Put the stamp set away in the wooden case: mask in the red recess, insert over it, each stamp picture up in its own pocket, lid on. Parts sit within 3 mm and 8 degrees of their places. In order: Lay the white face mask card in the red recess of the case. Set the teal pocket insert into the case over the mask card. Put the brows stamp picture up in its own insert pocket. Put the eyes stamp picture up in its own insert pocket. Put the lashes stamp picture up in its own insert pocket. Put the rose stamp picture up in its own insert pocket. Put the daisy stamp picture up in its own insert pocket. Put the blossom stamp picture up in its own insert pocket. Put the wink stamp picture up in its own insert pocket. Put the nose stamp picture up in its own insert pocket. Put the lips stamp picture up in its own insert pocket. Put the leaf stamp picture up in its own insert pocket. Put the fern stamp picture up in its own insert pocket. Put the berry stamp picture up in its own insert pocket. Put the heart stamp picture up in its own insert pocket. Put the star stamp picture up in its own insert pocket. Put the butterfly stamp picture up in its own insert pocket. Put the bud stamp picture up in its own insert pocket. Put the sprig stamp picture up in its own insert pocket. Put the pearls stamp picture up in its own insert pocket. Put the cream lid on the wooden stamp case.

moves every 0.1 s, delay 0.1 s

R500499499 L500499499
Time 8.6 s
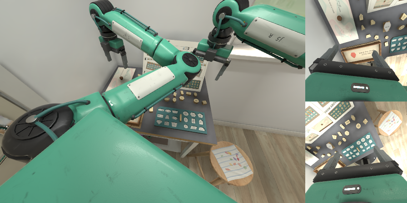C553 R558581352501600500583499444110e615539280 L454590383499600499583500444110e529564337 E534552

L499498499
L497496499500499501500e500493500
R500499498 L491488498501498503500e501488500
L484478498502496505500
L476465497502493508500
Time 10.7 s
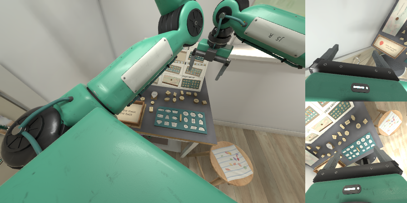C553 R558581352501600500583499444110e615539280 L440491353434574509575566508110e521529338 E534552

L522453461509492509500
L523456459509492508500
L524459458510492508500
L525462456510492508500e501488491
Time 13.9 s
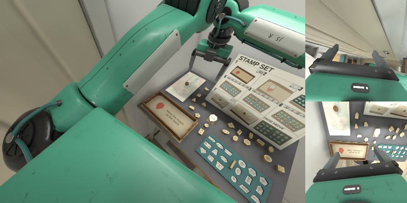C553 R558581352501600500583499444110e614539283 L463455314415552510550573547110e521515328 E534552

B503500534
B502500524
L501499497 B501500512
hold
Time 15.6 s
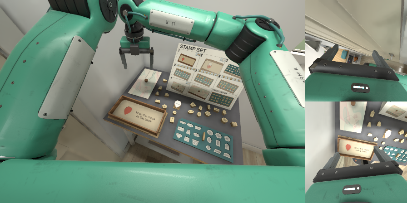C553 R471581362501600500600499509110e560539342 L421455272428552454509573568110e459515320 E495552

hold
hold
hold
hold
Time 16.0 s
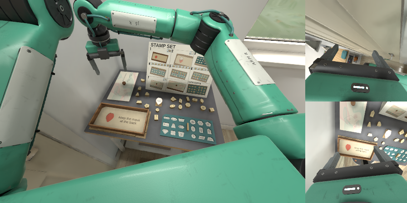C553 R455581357501600500598499521110e546539348 L417455262434552446500573569110e449515314 E488552

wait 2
R503502499500500500460
R509508500500501500460
R521519501500502500460
R534530502500503500469
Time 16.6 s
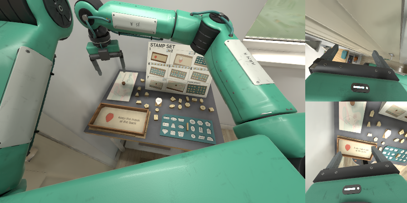C553 R458584357501600500598499520074e551542349 L417455262434552445500572569110e449515314 E488552

R547537503500504500500
R555540503500504500500
R558540504500505500500
R559541504500505500500
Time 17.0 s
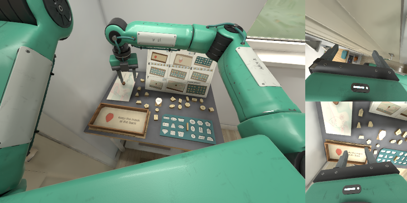C553 R478600359500600501599500515053e573551350 L417455262434552445500573569110e449515314 E488552

R558541503500505500500
R555541503500505499500
R549541503499504499500e542518487
R539540502499503500500
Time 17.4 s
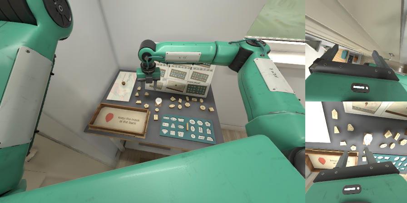C553 R502619361500600500600500507053e596561345 L417455262434552445500573569110e448515314 E488552

R525537501500502500500
R512533500
R504523500
R500512499
